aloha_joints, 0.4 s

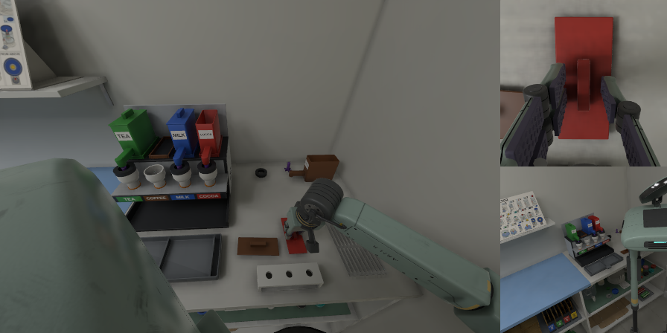R joints 50 88 -79 143 -94 87 -133, 546 152 36, 19 20 -96, 71 -70 0, 34. Torso joints 605. Base. Head 42 38. Camera 220 58 547, 59 53 -62, 67 -74 0
[0.873, 1.530, -1.380, 2.493, -1.646, 1.526, -2.316, 0.29, 0.605, 0.000, 0.000, 0.000, 0.732, 0.663]

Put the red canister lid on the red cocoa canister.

[0.879, 1.524, -1.392, 2.497, -1.659, 1.520, -2.318, 0.00, 0.605, 0.000, 0.000, 0.000, 0.732, 0.663]
